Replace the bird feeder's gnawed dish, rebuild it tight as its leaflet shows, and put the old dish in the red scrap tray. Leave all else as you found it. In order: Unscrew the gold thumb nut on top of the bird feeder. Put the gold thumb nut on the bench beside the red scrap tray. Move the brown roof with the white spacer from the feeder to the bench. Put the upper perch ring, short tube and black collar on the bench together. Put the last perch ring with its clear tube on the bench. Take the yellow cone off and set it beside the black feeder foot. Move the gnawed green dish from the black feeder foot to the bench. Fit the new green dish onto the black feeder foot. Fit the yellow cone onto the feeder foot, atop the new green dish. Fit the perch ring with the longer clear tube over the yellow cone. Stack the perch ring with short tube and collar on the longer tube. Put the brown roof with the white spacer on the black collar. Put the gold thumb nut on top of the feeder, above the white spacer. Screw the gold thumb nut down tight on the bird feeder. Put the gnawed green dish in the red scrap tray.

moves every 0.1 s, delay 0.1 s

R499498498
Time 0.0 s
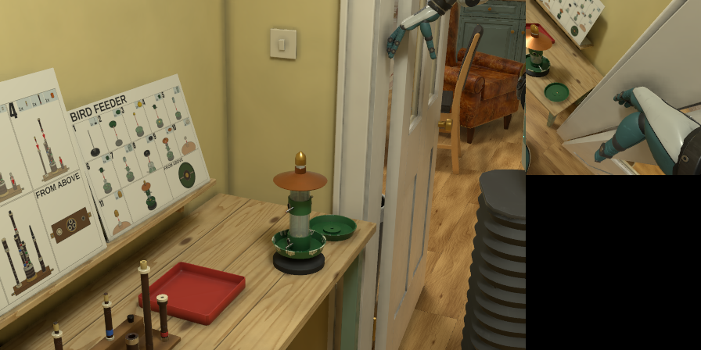C521 R609591733500600500402500519096t515488623i521606624m504606625r487607622l472604602e714539728

R500496498
R500489498e502495504
R500481498e502486504
R500473498e501476501
R500471498e500471496
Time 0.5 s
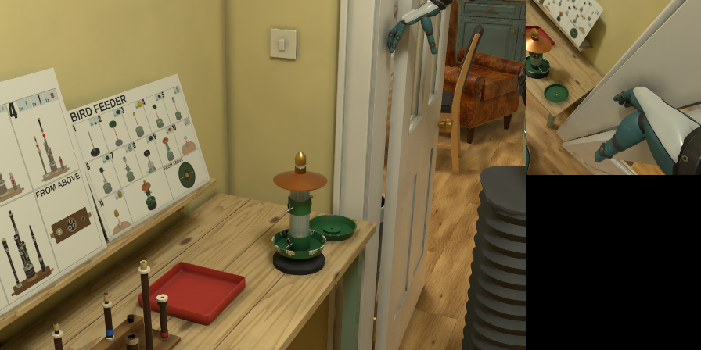C521 R609584733499600500402500519096t515488623i521606624m504606625r487607622l472604602e714532726

R499470498e499471494
R498473498e500474498
R498477498500500500500e500478503
R498478499e500479505
R499478499e500479504
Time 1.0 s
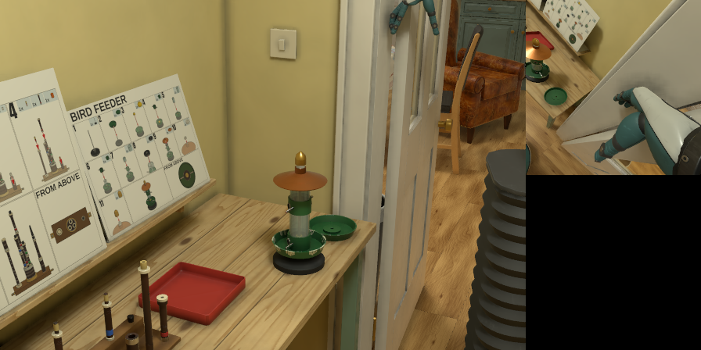C521 R609572733500600500402500519096t515488623i521606624m504606625r487607622l472604602e714518723

R499477498e500479504
R498477498e500479505
R498479498e499479506
R498483498e499482510
R498490498e500490512
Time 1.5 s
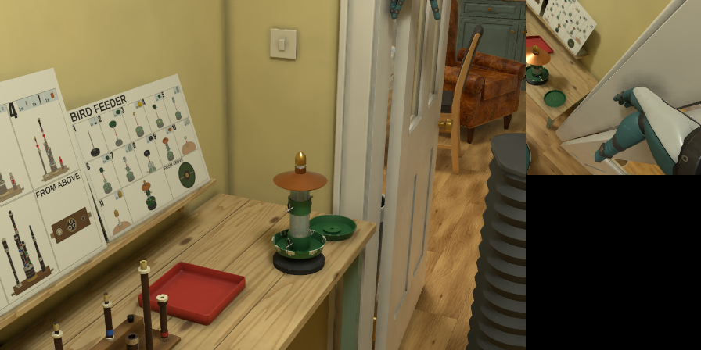C521 R609561733500600500402500519096t515488623i521606624m504606625r487607622l472604602e714506724

hold
hold
hold
hold
hold
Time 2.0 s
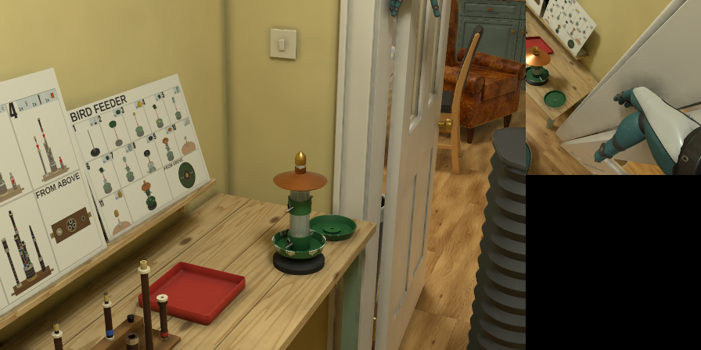C521 R609561733500600500402500519096t515488623i521606624m504606625r487607622l472604602e714505725

hold
B501504499
B501510498
B502517496
B503523495
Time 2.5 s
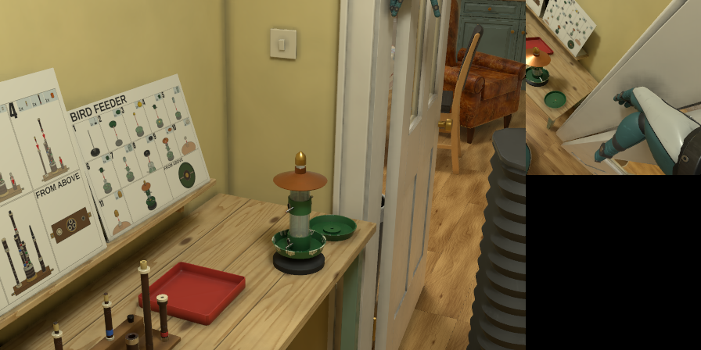C521 R609561731499600499402500519096t515488623i521606624m504606625r487607622l472604602e713505720

B505530493
B506536491
B506543490
B507548489
B508552488
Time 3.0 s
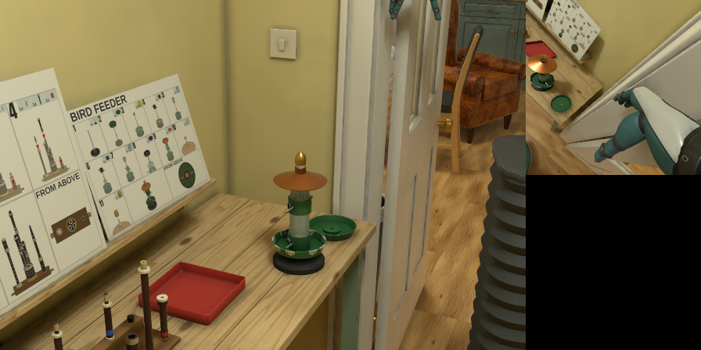C521 R605561714500600500403500522096t515488623i521606624m504606625r487607622l472604602e709504701

B509558486
B509563485
B510565485
B511569484
B511570484
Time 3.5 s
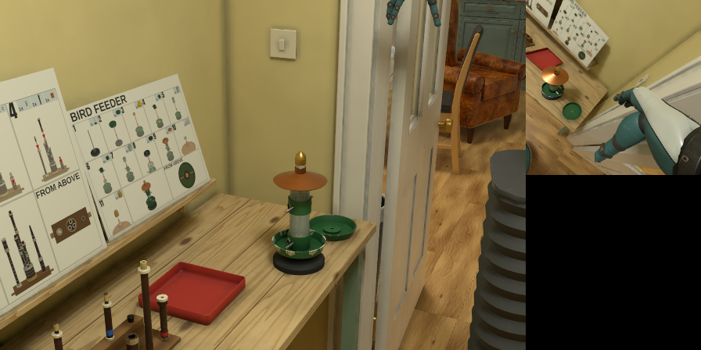C521 R598561686500600500404500528096t515488623i521606624m504606625r487607622l472604602e701505669

B511574483
B512575482
B512574482
B512576482
B511574483
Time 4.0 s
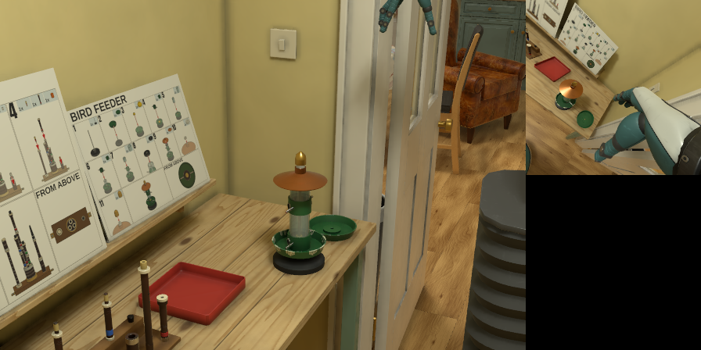C521 R587561655500600500406500534096t515488623i521606624m504606625r487607622l472604602e689505631

B511573483
B511572483
B511569484
B510565485
B509562486
